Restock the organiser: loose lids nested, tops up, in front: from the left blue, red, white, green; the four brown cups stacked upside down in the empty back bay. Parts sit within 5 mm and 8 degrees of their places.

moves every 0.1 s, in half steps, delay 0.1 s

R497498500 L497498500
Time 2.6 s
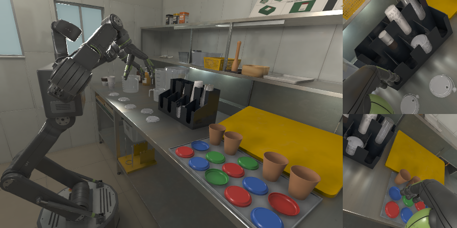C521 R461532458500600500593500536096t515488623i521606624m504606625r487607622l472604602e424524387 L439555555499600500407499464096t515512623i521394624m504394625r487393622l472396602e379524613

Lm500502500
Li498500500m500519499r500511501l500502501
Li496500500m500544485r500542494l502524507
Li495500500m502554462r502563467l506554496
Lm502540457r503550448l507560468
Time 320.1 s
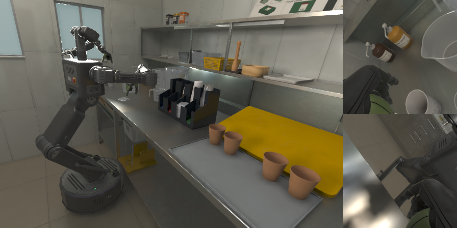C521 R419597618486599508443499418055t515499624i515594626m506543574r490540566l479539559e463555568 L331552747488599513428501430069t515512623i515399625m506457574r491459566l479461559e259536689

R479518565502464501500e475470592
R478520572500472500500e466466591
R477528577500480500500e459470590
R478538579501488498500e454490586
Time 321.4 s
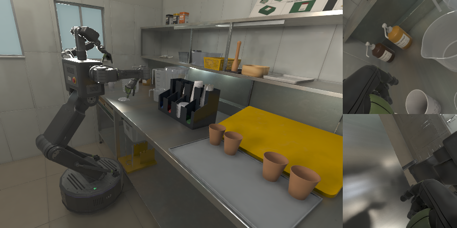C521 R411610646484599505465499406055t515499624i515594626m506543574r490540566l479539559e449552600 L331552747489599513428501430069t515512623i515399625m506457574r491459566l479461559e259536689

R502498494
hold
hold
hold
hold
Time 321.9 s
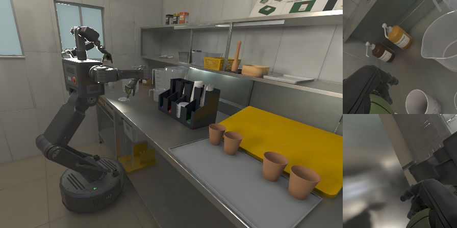C521 R412610646484599505465499406055t515499624i515594626m506543574r490540566l479539559e450552599 L331552747488599513428501430069t515512623i515399625m506457574r491459566l479461559e259536689

B500500504
B500500517
B499500535
R500498497 B499500551
B499500559
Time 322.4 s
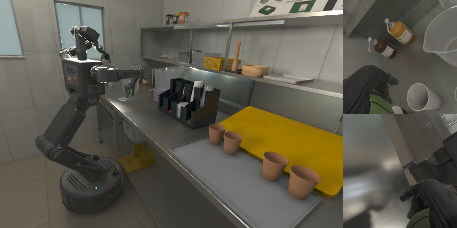C521 R408610650483598505470499405055t515499624i515594626m506543574r490540566l479539559e448552605 L323552746488598512432500427069t515512623i515399625m506457574r491459566l479461559e254536685

B499500559
B499500551
R502500497 B500500537
B500500519
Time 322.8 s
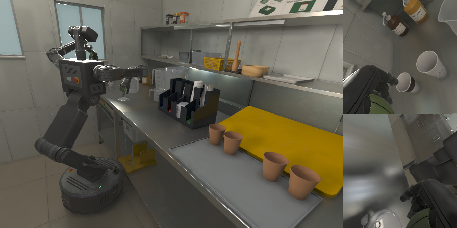C521 R394610661483599502488499401055t515499624i515594626m506543574r490540566l479539559e441552625 L292552740486599510446501416069t515512623i515399625m506457574r491459566l479461559e235536666

hold
hold
hold
hold
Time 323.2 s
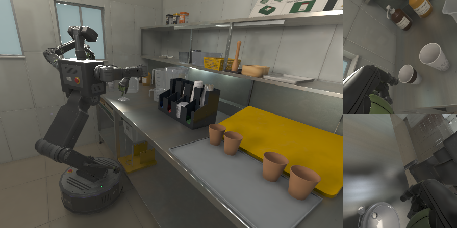C521 R393610662483599501489499401055t515499624i515594626m506543574r490540566l479539559e441552626 L290552740486599509448501415069t515512623i515399625m506457574r491459566l479461559e234536666

R500498497
hold
hold
hold
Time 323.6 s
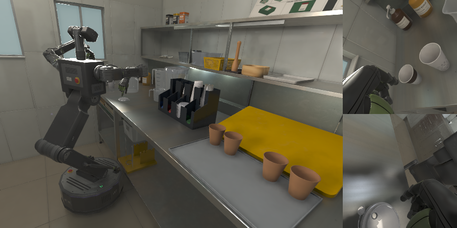C521 R393610662483599501489499401055t515499624i515594626m506543574r490540566l479539559e441552626 L290552740486599509448501415069t515512623i515399625m506457574r491459566l479461559e234536666

R500504497
R497508498
R496510499
R496508499
R497508498
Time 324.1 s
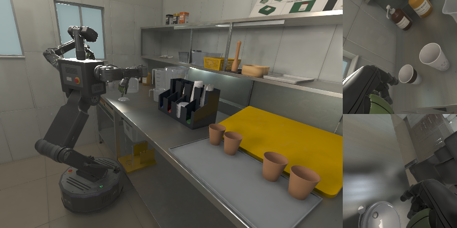C521 R392612662483599501489499401055t515499624i515594626m506543574r490540566l479539559e440553627 L290552740486599509448501415069t515512623i515399625m506457574r491459566l479461559e234536666

R497508498500498500500
R497510498
R497510498
R497510498
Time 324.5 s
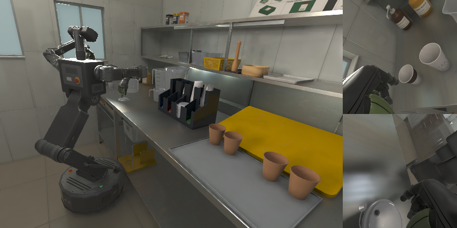C521 R391615662483599501490499400055t515499624i515594626m506543574r490540566l479539559e440555627 L290552740486599509448501415069t515512623i515399625m506457574r491459566l479461559e234536666

R496508499
R496508499
R497508498
R497510498
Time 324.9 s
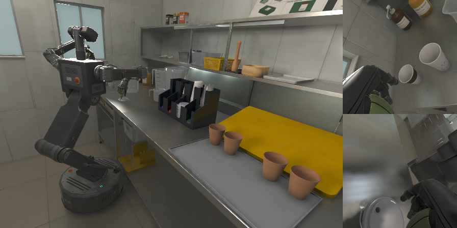C521 R390617662483599501490499400055t515499624i515594626m506543574r490540566l479539559e439556628 L290552740486599509448501415069t515512623i515399625m506457574r491459566l479461559e234536666

R498510499
R500508497
R501508496
R501508496
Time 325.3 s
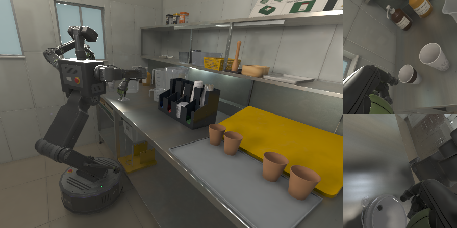C521 R390619662483599501490499400055t515499624i515594626m506543574r490540566l479539559e438558628 L290552740486599509448501415069t515512623i515399625m506457574r491459566l479461559e234536666

R501508498
R501508498
R501508498
R501496498
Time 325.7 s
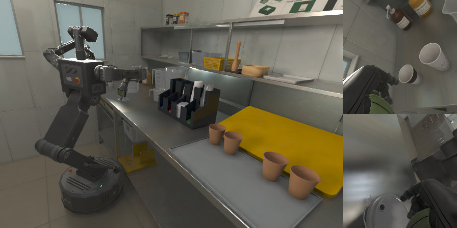C521 R390621662483599501490499400056t515499624i515594626m506543574r490540566l479539559e438559628 L290552739486599509448501415069t515512623i515399625m506457574r491459566l479461559e234536666

hold
hold
hold
hold
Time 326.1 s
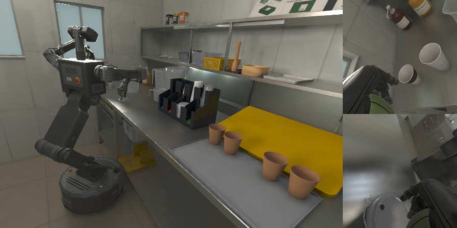C521 R390621663483599501490499400055t515499624i515595626m506543574r490540566l479539559e438558628 L290552740486599509448501415069t515512623i515399625m506457574r491459566l479461559e234536666

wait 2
R501498496502500501500t500505500i500496500
hold
Rt500505500i500496500
Rt500503500i500498500
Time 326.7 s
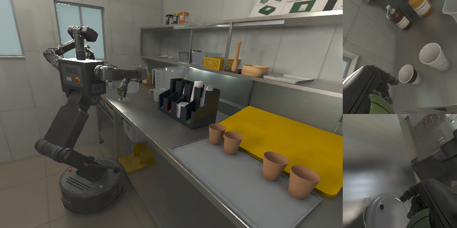C521 R390621662483598502490500400052t515501624i515592626m506543574r490540566l479539559e439558628 L290552740486599509448501415069t515512623i515399625m506457574r491459566l479461559e234536666

Rt500506501i500495501m500500497r500500498l500500498
Rr500500497
Rt500507501i500493501m500500497r500500497l500500497
Rm500500497r500500497
Rm500500497r500500497l500500498
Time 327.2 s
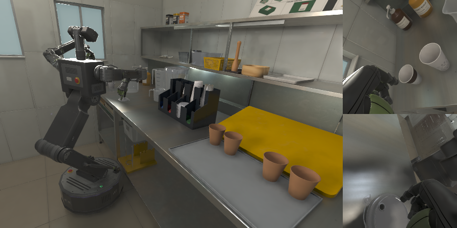C521 R390621662483598501490500400050t515503625i515592626m506544571r490540563l479539556e439558628 L290552740486599509448501415069t515512623i515399625m506457574r491459566l479461559e234536666

Rt501506500m500500497l500501498
hold
R500498497m500501498r500501498l500501498
R500494497
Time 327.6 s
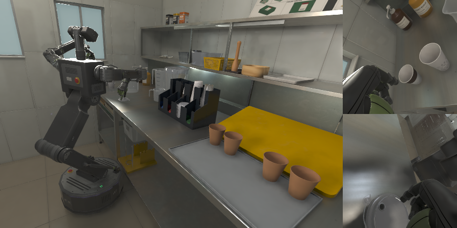C521 R390621662483598502490500400050t515503624i515592626m506544568r490540560l478540555e439558628 L290552740486599509448501415069t515512623i515399625m506457574r491459566l479461559e234536666

R500488497
R501484498
R502480497
R504472495501504498500
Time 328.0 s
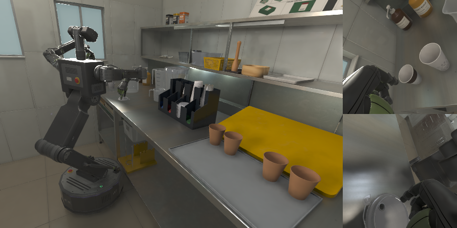C521 R390618662483598502490500400051t515503624i515592626m506545567r490541559l478541553e439557627 L290552740486599509448501415069t515512623i515399625m506457574r491459566l479461559e234536666

R506456492501512498500
R510442488500520500500
R515434481500528500500e534466471 Le500500500
R519434477500536500500e541466461
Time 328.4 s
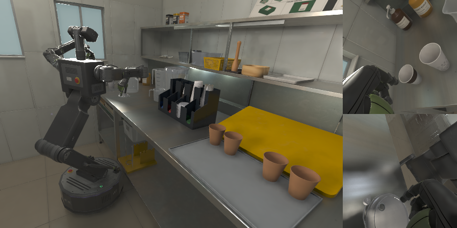C521 R392607660484599504476500403051t515503624i515592626m506545567r490541559l478541553e444552623 L290552740486599509448501415069t515512623i515399625m506457574r491459566l479461559e234536666

R524438473502538501500e546468452
R529442467502538501500t499506500i501493500r500501500e548470443
R533446465500540500500
R536450462500540500500
